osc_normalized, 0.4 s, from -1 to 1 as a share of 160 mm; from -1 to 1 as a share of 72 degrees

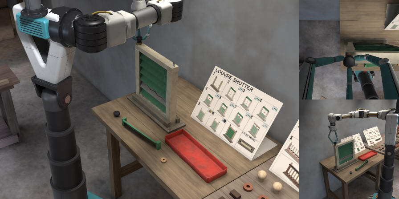R 627 -7 386, 0 0 -100, -80 -60 0, 33, tips 0 -22 197, 19 12 199, -20 13 199. Base. Camera -870 -965 1206, 71 42 -56, 52 -86 0

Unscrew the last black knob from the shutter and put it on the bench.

[0.000, 0.005, -0.001, -0.005, -0.003, -0.662, 0.58, 0.000, -0.013, 0.003, 0.024, 0.009, 0.002, -0.019, 0.009, 0.001, 0.000, 0.000, 0.000]
